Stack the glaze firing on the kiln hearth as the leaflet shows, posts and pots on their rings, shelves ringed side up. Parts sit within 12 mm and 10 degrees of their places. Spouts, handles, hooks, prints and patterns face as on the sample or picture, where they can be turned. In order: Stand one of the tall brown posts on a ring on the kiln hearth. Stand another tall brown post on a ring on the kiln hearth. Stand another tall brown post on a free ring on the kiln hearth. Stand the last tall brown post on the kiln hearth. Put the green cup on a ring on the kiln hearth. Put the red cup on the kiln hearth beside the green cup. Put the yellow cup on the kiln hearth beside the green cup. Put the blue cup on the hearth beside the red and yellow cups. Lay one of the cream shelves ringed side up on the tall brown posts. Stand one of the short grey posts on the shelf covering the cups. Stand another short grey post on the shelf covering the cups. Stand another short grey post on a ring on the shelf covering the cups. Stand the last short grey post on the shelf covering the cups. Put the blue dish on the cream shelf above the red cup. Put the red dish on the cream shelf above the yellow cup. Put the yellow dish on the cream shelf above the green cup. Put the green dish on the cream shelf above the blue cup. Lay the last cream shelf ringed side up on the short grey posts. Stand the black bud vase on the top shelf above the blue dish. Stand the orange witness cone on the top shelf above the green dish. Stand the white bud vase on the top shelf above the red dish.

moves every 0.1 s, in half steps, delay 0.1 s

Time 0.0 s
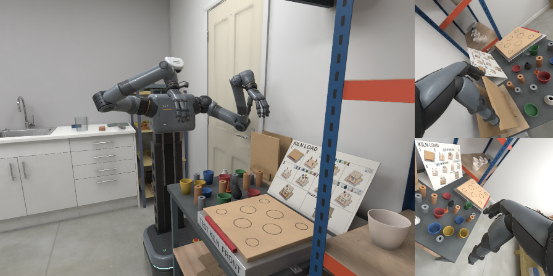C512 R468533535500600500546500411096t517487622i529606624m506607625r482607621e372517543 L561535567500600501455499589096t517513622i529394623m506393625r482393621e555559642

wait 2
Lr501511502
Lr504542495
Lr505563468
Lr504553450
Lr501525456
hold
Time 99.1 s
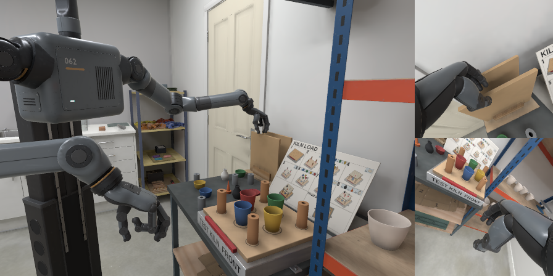C512 R464580368500600500599500517050t517513624i527580625m506580625r487540567e353529343 L571561566509598480409499458020t517471623i525434624m506434624r487460566e457521546

L502528495t501485496i499507498m500507498r500500498
L501516497t500498501i500503501m500504501r500500501
L499506498t500505501i500501501
L499504498t500501500i500499500m500499500r500500501
Lt502482494i499508497m500508496r500500498
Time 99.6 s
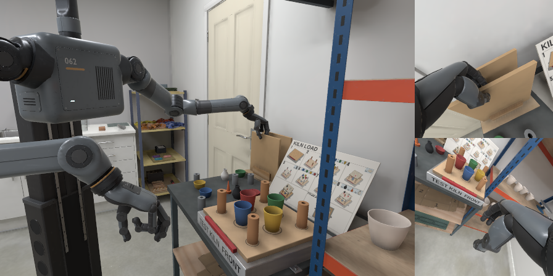C512 R464580368500600500599500517050t517513624i527580625m506580625r487540567e353529343 L571566565509598480409499458013t517468623i525438625m506438625r487460567e457522545

Lt503469487i499514494m500514493r500500497
Lt504471487i499515495m500515494r500500497
Lm500514494r500500497
Lr500500497
Lm500514493r500500497
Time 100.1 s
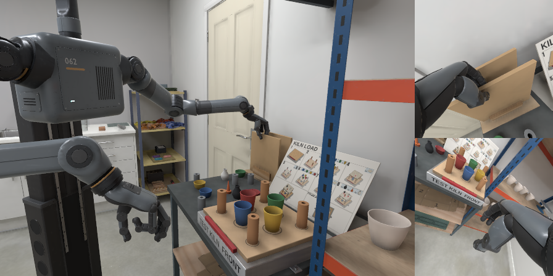C512 R465580368500600500599500517050t517513624i527580625m506580625r487540567e353529343 L572567565509598480409500458004t517461622i525440624m506440624r487460563e457522545

Rt500503500i500497500m500497500 L500498500i499514494r500500497
Rt500508500i499492500m500491500 L501492497504500503500
Rt500505500i500495500m500494500 L502486495509500505500r500499497
Rt500510499i500495499m500496499r500500498 L505474491516500506500
Rt500501500i500497500m500498500r500500499 L503464488520500508500e511480508
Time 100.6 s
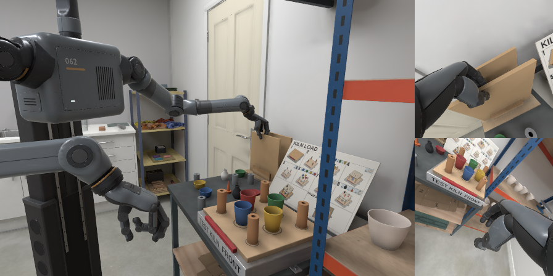C512 R465580368500600500599500517038t517519624i526574625m506573625r487540567e353529343 L572566565506599484409499458005t517461622i525440624m506440624r487459558e458522545

Rt500504500i500495500m500495500 L501458488521500508500r500499499
Rt500503500r500500501 L499450489519500507500
Rt500509498i500496499m500496499r500501500 L499440489512500506500
Rt502522494i499490498m500491497r500500498 L500432491
Rt500502500i500499500m500499500r500500501 L499434494
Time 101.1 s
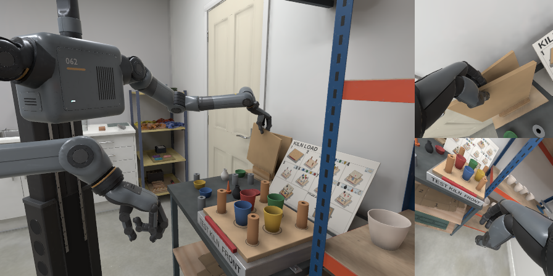C512 R465580368500600500599500517024t517528623i525568624m506568624r487541566e353529343 L573555562499600500409499458005t517461622i525440624m506440624r487458557e461517547

Rt500506499i500496499m500496499r500500499 L497438495499502498500
Rt499489503i500505501m500504502r500500501 L494440492499508498500
L489440485500516500500
L482438476502522499500
R497494499 L475438461499526498500
